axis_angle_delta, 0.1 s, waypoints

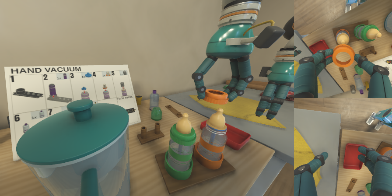R 456 -434 915, 0 0 -100, -53 85 0, 76, tips 0 -47 146, 12 46 146, -12 46 147. L 428 -211 983, 3 0 -100, 10 99 0, 50, tips 0 36 145, 12 -32 146, -12 -32 146. Base. Head -5 21. Camera 200 -9 1065, 93 -9 -35, -10 -100 0

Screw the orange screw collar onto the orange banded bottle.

right position: -0.1 -0.1 -0.1; gripper: 7.6; thumb: 0.0 0.0 0.0; index: 0.0 0.0 0.0; middle: 0.0 0.0 0.0
left position: -2.0 0.2 -1.0; rotation: -0.08 -0.12 -0.99 0.5; gripper: 3.6; thumb: 0.0 -2.2 -0.5; index: 0.0 1.8 -0.4; middle: 0.0 1.6 -0.4
base: 0.0 0.0 0.0
head: 0.5 -0.1
